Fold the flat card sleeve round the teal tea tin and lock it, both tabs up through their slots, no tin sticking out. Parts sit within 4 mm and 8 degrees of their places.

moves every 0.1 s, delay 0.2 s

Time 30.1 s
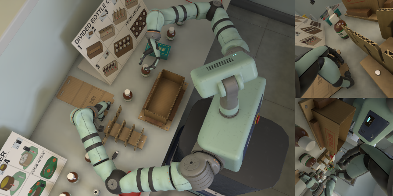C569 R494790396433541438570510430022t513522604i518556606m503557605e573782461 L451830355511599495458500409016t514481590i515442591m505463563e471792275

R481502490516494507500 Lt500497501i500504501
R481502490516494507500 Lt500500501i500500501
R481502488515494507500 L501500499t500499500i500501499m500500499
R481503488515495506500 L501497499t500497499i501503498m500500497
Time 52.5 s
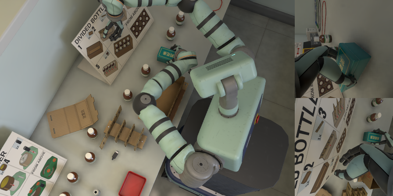C569 R458775423442569457566571525022t513522604i518556605m503557605e540739440 L526822424443582509468488406056t513492605i518424607m503424605e497767343

L493458502
L487450504
L482448503500498500500
L479452499500495500500
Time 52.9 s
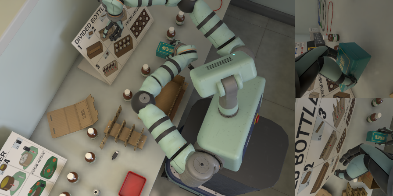C569 R458775423442569457566571525022t513522604i518556605m503557605e540739440 L524809425443582509468487406056t513492606i518424607m503424605e496761343

L476466491500489500500
L475481483500484501500
L475491479500482501500
L475497478500481500500
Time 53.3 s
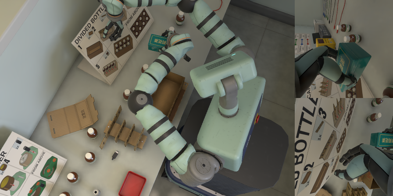C569 R458775423442569457566571525022t513522604i518556605m503557605e540739440 L514792423442582502479487403056t513492606i518424607m503424605e494750339

L476500477500480500500t501479498i499517500m500507499
L477501477500481501500
L477501478500481501500
L477500478500481500500
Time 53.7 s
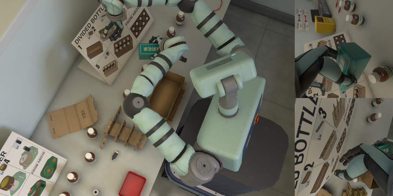C569 R458775423442569457566571525022t513522604i518556605m503557605e540739440 L503791413444582486507488401056t513492606i518424607m503424605e490745335

L476500477500481500500
L476500477500481500500
L476501477499480500500
L476501477499480500500
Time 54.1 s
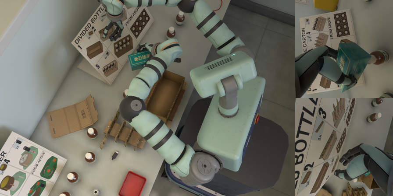C569 R458775423442569457566571525022t513522604i518556605m503557605e540739440 L492792403450582471535488407056t513493606i518424607m503425605e488741330

L475500477500481501500
L475500477500481501500
L475501478500481500500
L474501478500481500500
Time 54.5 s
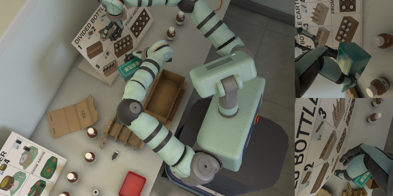C569 R458775423442569457566571525022t513522604i518556605m503557605e540739440 L482793393461582457560488421056t513493606i518424607m503425605e486737326

L472501478500481500500
L471501479500482500500
L471501479499482500500
L471501478499481501500
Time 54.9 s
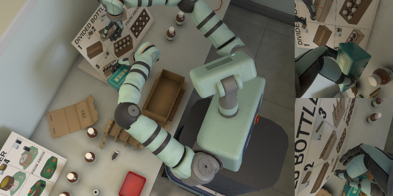C569 R458775423442569457566571525022t513522604i518556605m503557605e540739440 L470794384475582448580487441056t513493606i518424607m503425605e484734322

L471501478500481501500t500478498i499516500
L472501479500482500500
L471501479500482500500
L471501478500482501500
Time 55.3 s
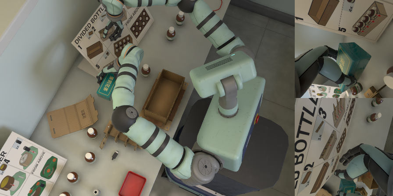C569 R458775423442569457566571525022t513522604i518556605m503557605e540739440 L457796375491581443593487467056t513493606i517424607m503425605e482735320

L471501478500482501500
L471501478500482500500
L471502478500482500500
L471501478500482501500
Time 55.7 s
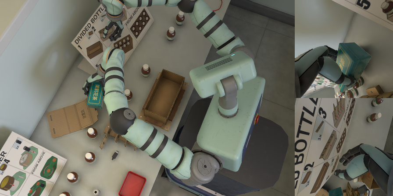C569 R458775423442569457566571525022t513522604i518556605m503557605e540739440 L444797366507581442599487494056t512492606i517424607m503424605e481737318

L472502478500482501500
L473506479500482501500
L481522484500487501500
L489535490500493501500
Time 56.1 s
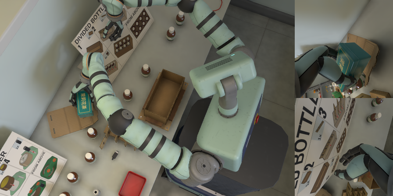C569 R458775423442569457566571525022t513522604i518556605m503557605e540739440 L431799356524581447597487523056t512492606i517424607m503424605e479743319

L496525495
hold
L503499498
hold
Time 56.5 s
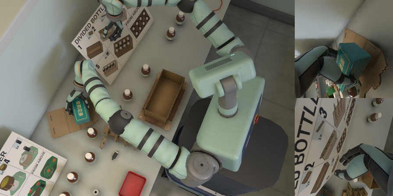C569 R457775423442569457566571525022t513522604i518556605m503557605e540739440 L426810353529581449594487532056t512492606i517424607m503424605e478753322

L502498499
hold
L502500499
L503507499500498501500
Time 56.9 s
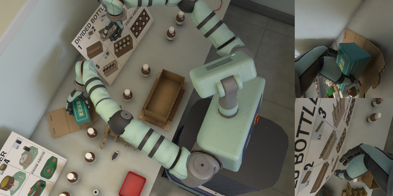C569 R458775423442569457566571525022t513522604i518556605m503557605e540739440 L427810353528581449594488532056t512492606i517424607m503424605e478753321

L504514499500497502500
L503515499
L502514499
L502514499500500500500
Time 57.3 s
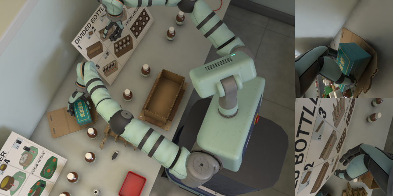C569 R458775423442569457566571525022t513522604i518556605m503557605e540739440 L427815354528582450593489534056t512492606i517424607m503424605e478756322

L502513498
L502507498
L502500498
hold
